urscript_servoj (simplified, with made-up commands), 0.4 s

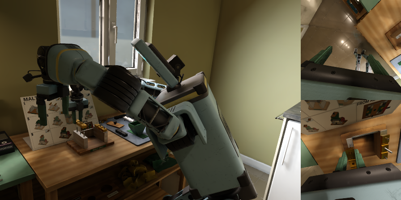R joints 133 -3 -105 38 -71 90 72, 656 -31 155, 0 0 -100, -53 -85 0, 24. L joints -1 135 47 86 126 -96 28, 506 351 338, 0 0 -100, 0 -100 0, 110. Torso joints 344. Base. Camera 32 977 627, 20 -94 -28, -97 -23 7
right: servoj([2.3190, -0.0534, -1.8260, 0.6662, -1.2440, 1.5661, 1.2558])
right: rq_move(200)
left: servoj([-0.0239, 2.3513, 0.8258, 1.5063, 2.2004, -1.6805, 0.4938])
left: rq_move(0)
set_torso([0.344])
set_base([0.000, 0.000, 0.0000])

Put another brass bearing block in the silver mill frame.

right: servoj([2.3106, -0.0461, -1.8276, 0.6851, -1.2474, 1.5539, 1.2662])
right: rq_move(212)
set_base([0.000, 0.000, -0.0002])
